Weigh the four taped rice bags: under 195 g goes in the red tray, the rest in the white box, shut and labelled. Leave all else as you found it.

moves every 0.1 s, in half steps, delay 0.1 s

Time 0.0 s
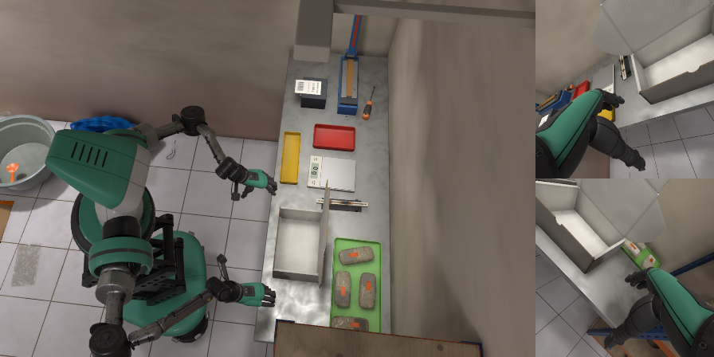C561 R489889355500600500599500515096t515488623i521606624m504606625r487607622l472604602e397820302 L493890450499600499401499486096t515512623i521394624m504394625r487393622l472396602e429867520

hold
R500496500 L500496500
R498488501e500506493 L500486500e498500494
R497476500e498506487 L497474500e493496490
R497464500e499500486 L497464500e489484488
R497456500e500494487 L497458500502500499500e488474487
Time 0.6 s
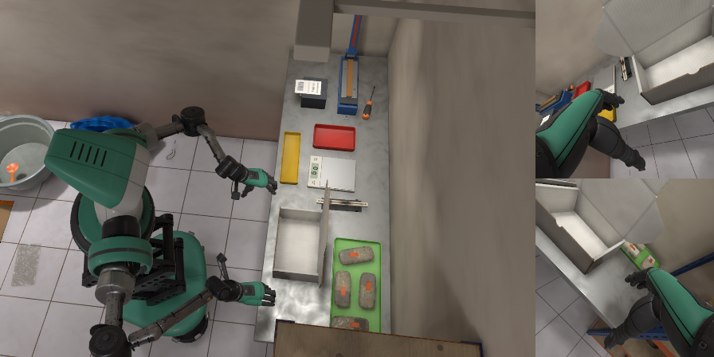C561 R489884355500600501599500515096t515488623i521606624m504606625r487607622l472604602e397821300 L493885450499600499401499486096t515512623i521394624m504394625r487393622l472396602e429865518

R498448501e500490487 L500448500e489468486
R500444500e500488490 L500444500e489464486
R500448500e501486492 L500446500e489462488
R500454500e501482494 L500454500e488462491
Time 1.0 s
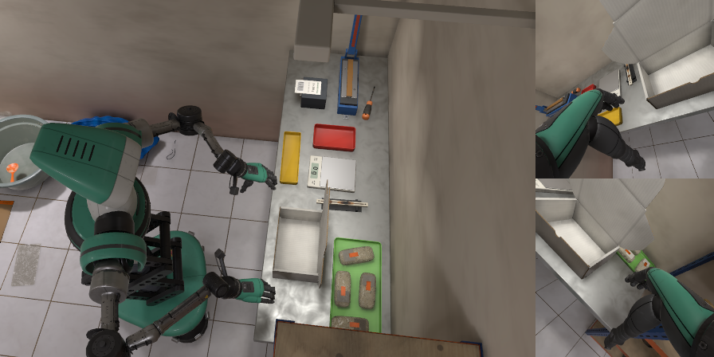C561 R489873355500600500599500514096t515488623i521606624m504606625r487607622l472604602e397818298 L492875450500600500401500486096t515512623i521394624m504394625r487393622l472396602e427858515

R500456500e499476496 L500456500e490462493
R500458500e500472497 L500460500e490464493
R501456502e499462498 L500456500e490464493
R500458500e498452501 L500458500e490462493
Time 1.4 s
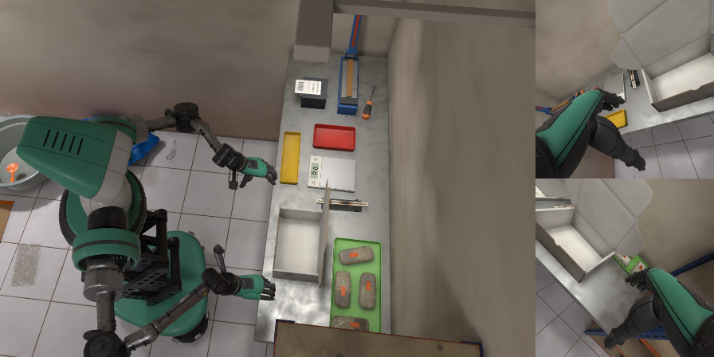C561 R489866355500600501599500514096t515488623i521606624m504606625r487607622l472604602e398813298 L492867450500600500401500486096t515512623i521394624m504394625r487393622l472396602e425850513

R500456500e497444502 L500456500e490462493
R500458500e498440504 L500458500e491462494
R501458502e498442504 L500458500e491462494
R500458500e498444504 L500458500e492464493
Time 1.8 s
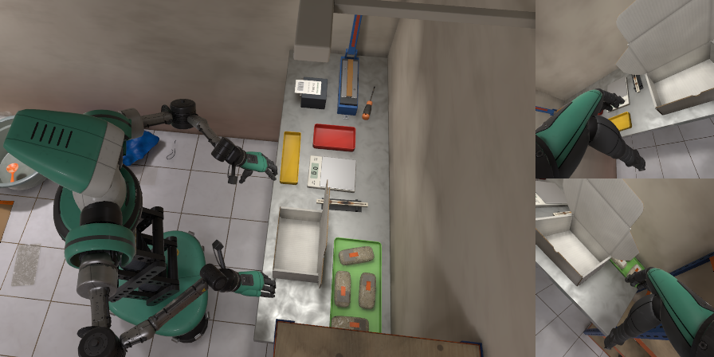C561 R489857355500600500599500514096t515488623i521606624m504606625r487607622l472604602e397801299 L492858450500600500401500486096t515512623i521394624m504394625r487393622l472396602e423843512

R500458500e497446502 L500456500e492464493
R500460500e500446503 L500460500e492464493
R498458501e500446503 L500458500e492462493
R500454500e500444503 L500456500e492460493
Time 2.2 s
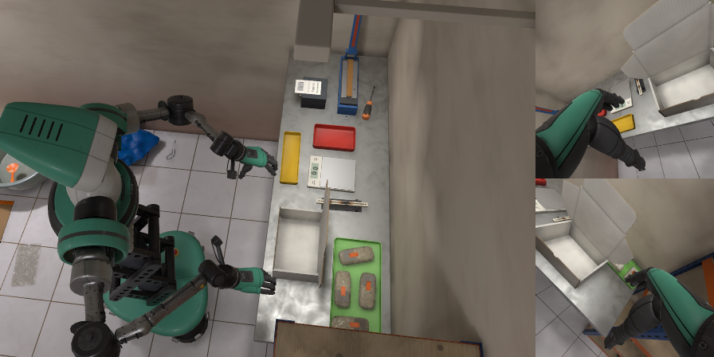C561 R489849355500600500599500514096t515488623i521606624m504606625r487607622l472604602e397790299 L493850450500600500401500486096t515512623i521394624m504394625r487393622l472396602e422835510

R500454500e500442503 L500454500e492460493
R501454502e500442503 L500454500e494460492
R501454502e500446503 L500454500e494462492
R500456500e501450502 L500458500e494466492
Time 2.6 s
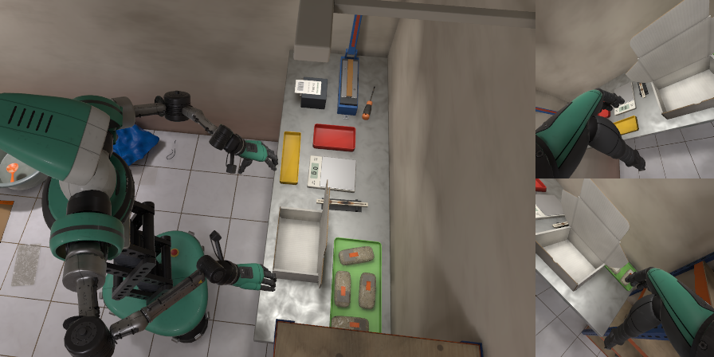C561 R489839355500600500599500514096t515488623i521606624m504606625r487607622l472604602e397779300 L493840450500600500401500486096t515512623i521394624m504394625r487393622l472396602e421827508

R500458500e500450500 L500460500e496466491
R500462500e501452502 L500462500e494468492
R500472500e501458502 L500472500e494476492
R500482500e500474500 L500482500e496490491
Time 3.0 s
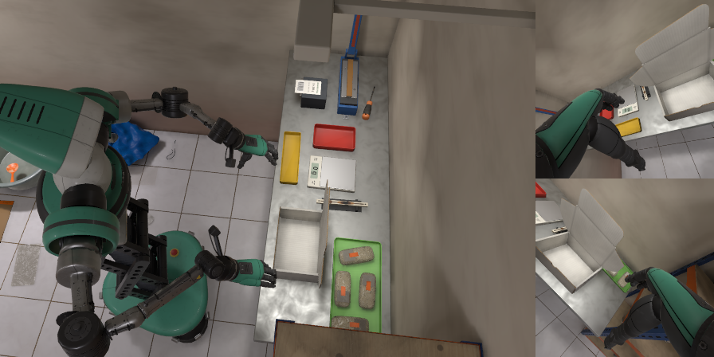C561 R489832355500600501599500514096t515488623i521606624m504606625r487607622l472604602e397770300 L493833450500600500401500486096t515512623i521394624m504394625r487393622l472396602e420821507

R500492500 L500492500e497502490
L500498500498500501500e500508493
hold
hold
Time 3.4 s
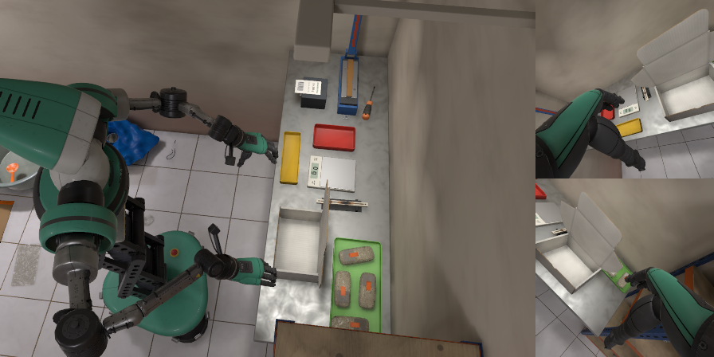C561 R489830355500600501599500514096t515488623i521606624m504606625r487607622l472604602e398768300 L493832450499600499401499486096t515512623i521394624m504394625r487393622l472396602e419822505

hold
hold
B500501499
B501502494
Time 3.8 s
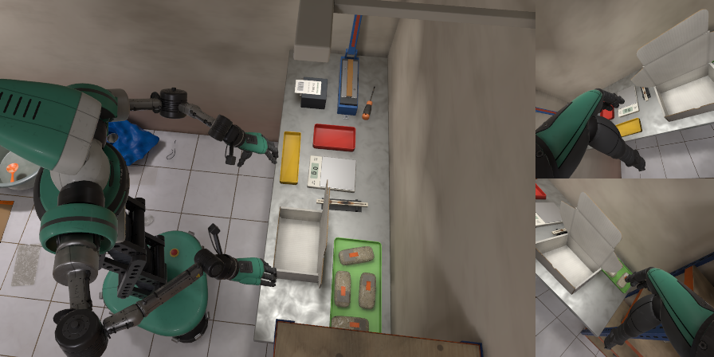C561 R489830355500600501599500514096t515488623i521606624m504606625r487607622l472604602e398768300 L493831450499600499401499486096t515512623i521394624m504394625r487393622l472396602e420822505

B503504487
B505507479
B507510472
B509512465
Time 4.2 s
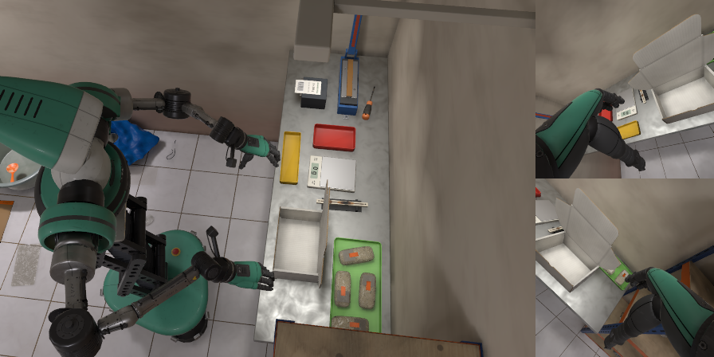C561 R487830351500600501600500509096t515488623i521606624m504606625r487607622l472604602e393768301 L495831446499600499400499491096t515512623i521394624m504394625r487393622l472396602e425822505

B511514459
B512516453
B513518446
B515520440
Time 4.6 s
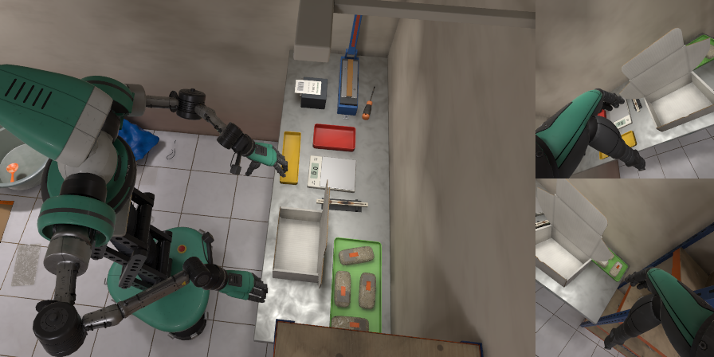C561 R481830343500600501600500496096t515488623i521606624m504606625r487607622l472604602e381768306 L501831436499600499400499504096t515512623i521394624m504394625r487393622l472396602e439822504

B516522434
B518523430
B519525425
B521526421
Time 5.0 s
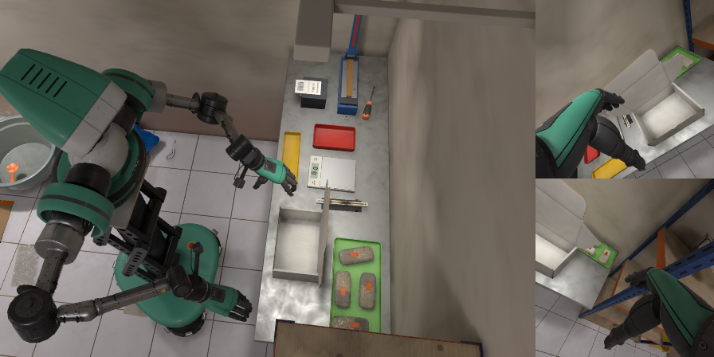C561 R470830332500600500597500477096t515488623i521606624m504606625r487607622l472604602e365768315 L507831420499600500403499523096t515512623i521394624m504394625r487393622l472396602e459822498

B521527417
B522528414
B523529412
B524530410
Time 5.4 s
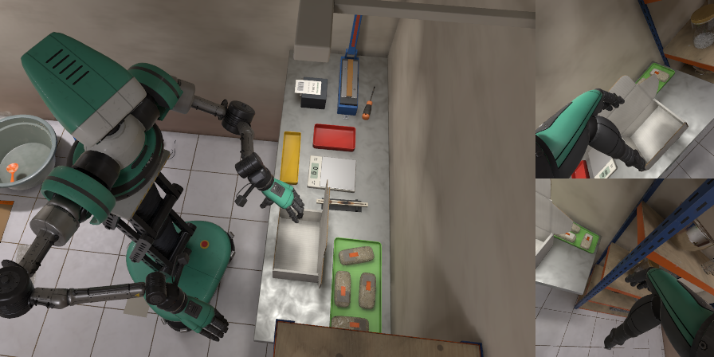C561 R453830322500600500589500455096t515488623i521606624m504606625r487607622l472604602e347768330 L511831399499600500411499545096t515512623i521394624m504394625r487393622l472396602e482822486

B524530408
B524530407
B524530407
B524530408
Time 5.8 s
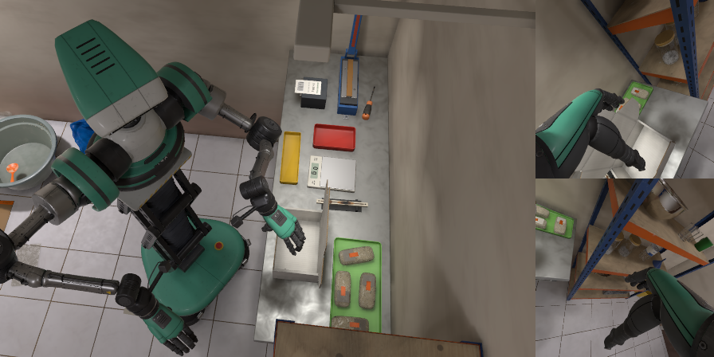C561 R431830316501600500573500432096t515488623i521606624m504606625r487607622l472604602e333768350 L508831373499600500427499568096t515512623i521394624m504394625r487393622l472396602e503821467

B524530409
B524529411
B523529413
B522528415
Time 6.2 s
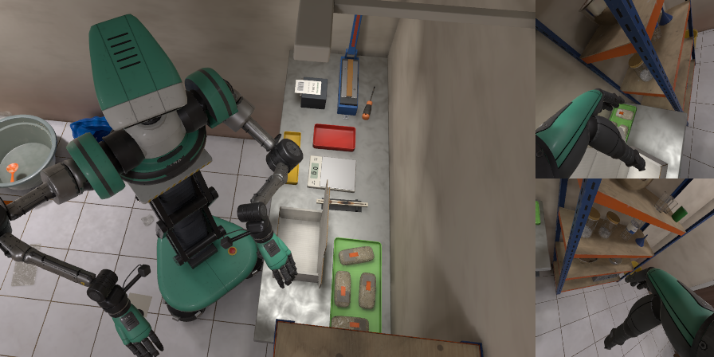C561 R414830315501600500556500417096t515488623i521606624m504606625r487607622l472604602e324768373 L501831354499600500444499583096t515512623i521394624m504394625r487393622l472396602e518821444

B521527418
B520525422
B518524427
B517523432
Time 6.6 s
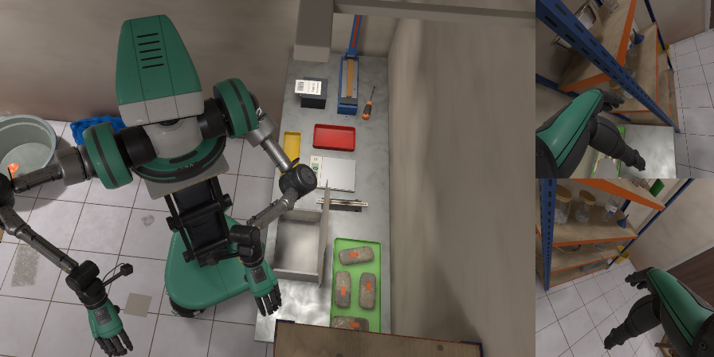C561 R395830319501600500535500406096t515488623i521606624m504606625r487607622l472604602e322768394 L489831335499600501465499594096t515512623i521394624m504394625r487393622l472396602e527821421

B516521437
B515519442
B513517448
B511516455
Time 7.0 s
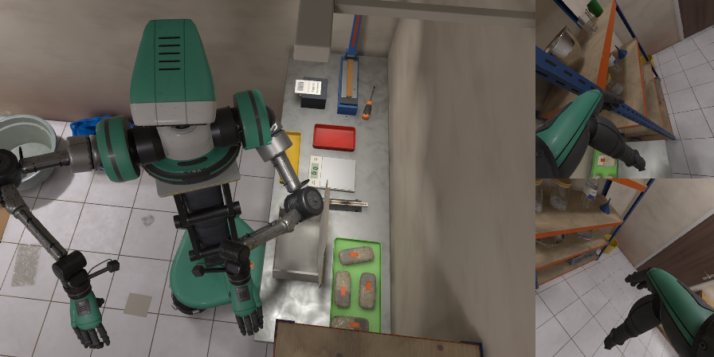C561 R384830323501600500521500402096t515488623i521606624m504606625r487607622l472604602e323768410 L480831326499600501479499598096t515512623i521394624m504394625r487393622l472396602e529821403

B509513461
B508511468
B506508475
B504506483
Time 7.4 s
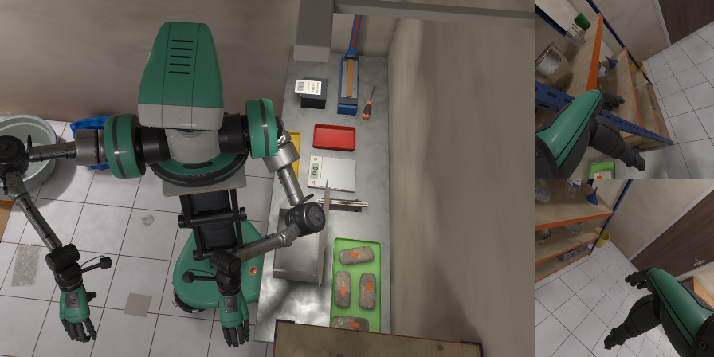C561 R378830326501600500512500401096t515488623i521606624m504606625r487607622l472604602e325768419 L473831321499600501488499599096t515512623i521394624m504394625r487393622l472396602e530821393

B502504489
hold
hold
hold
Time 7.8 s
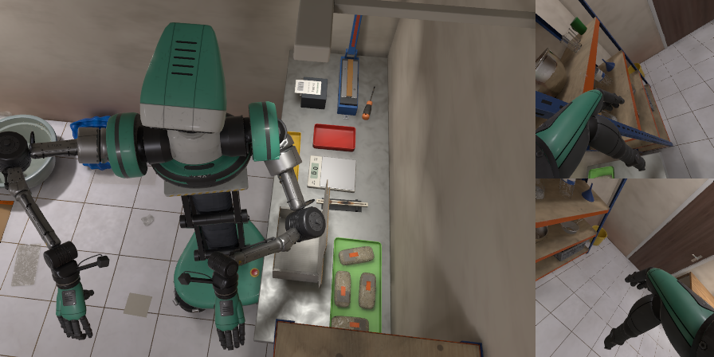C561 R376830327500600500510500401096t515488623i521606624m504606625r487607622l472604602e325768421 L471831320499600501490499599096t515512623i521394624m504394625r487393622l472396602e530821391

hold
hold
hold
L515480506494510492500t500496501i500504501m500504500r500505500l500503502
L529458515490522483500t500490501i500510501m500510500r500510500l500507504
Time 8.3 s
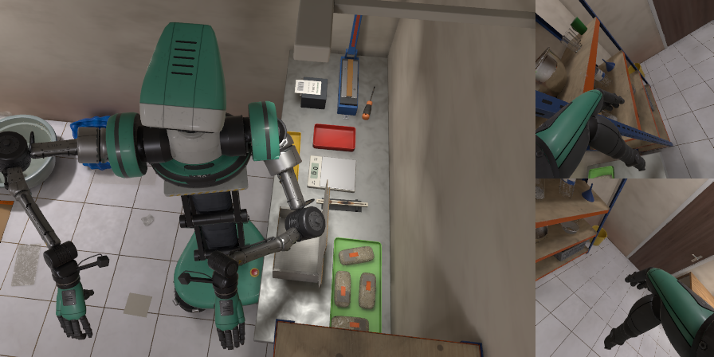C561 R376830327501600500510500401096t515488623i521606624m504606625r487607622l472604602e325768421 L471831320499600501490499600096t515512623i521395624m504394625r487393622l472396602e530821391

L551434527485536474500t500489501i500512501m500512500r500512500l500509504
L566422538485542466500t500494500i500505500m500510500r500505500l501508504
L582422546483542465500t500495500i500504500m500505500r500505500l500502501
L592436546485538466500t500495500m500501500l500502501
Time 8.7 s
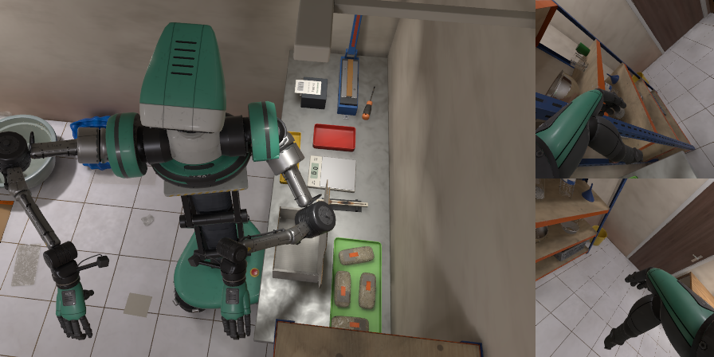C561 R376830327501600500510500401096t515488623i521606624m504606625r487607622l472604602e325768421 L485816326520597486519510598078t515500624i521406626m504408625r488405622l472405607e543815395

L601462537486528475500t500484501i500509501m500503500
L608488523489520486500t500497500i500501500m500501500
L614518509490512493500t500504500
L622538498489508496500
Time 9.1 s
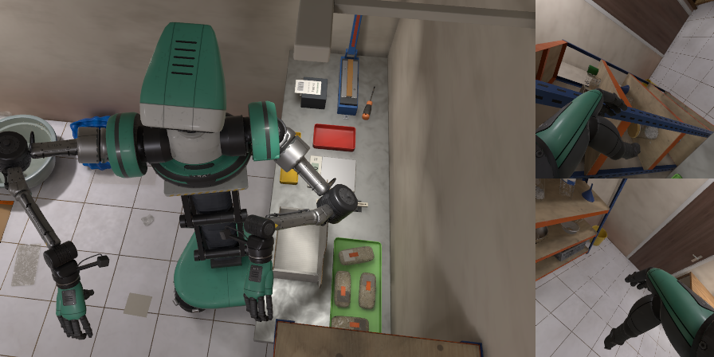C561 R376830327501600500510500401096t515488623i521606624m504606625r487607622l472604602e325768421 L506812331528592473536515592069t515494625i521410626m504409625r488408622l472407608e560813411

L624554494488504497500e577482628
L623560497486502495500
L618566503486502491500
L616566510488504487500
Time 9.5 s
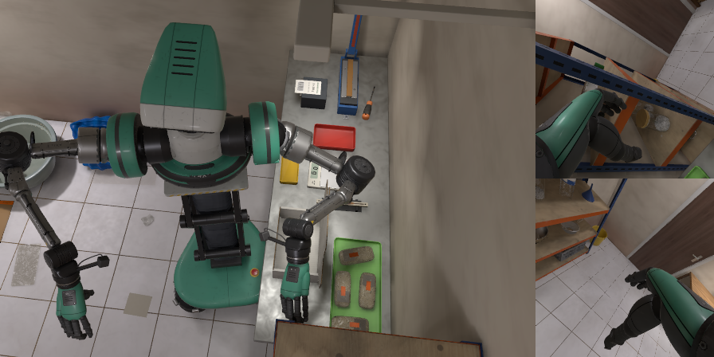C561 R376830327501600500510500401096t515488623i521606624m504606625r487607622l472604602e325768421 L528822330530589466539521590074t515498625i521409626m504409625r488408622l472407608e573807436

L614564521493508480500
L613560533497512477500
L611554547503516475500
L610550559509518473500
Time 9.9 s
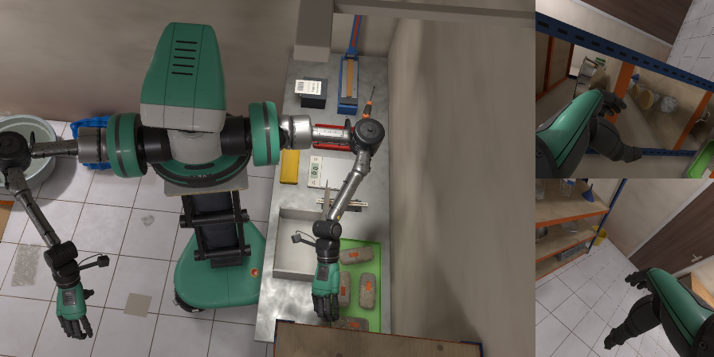C561 R376830327501600500510500401096t515488623i521606624m504606625r487607622l472604602e325768421 L551835335540583460547519586074t515498625i521409626m504409625r488408622l472407608e576782454

L606546570516516475500
L601548577522514476500
L592556576528510481500
L583568573534506485500
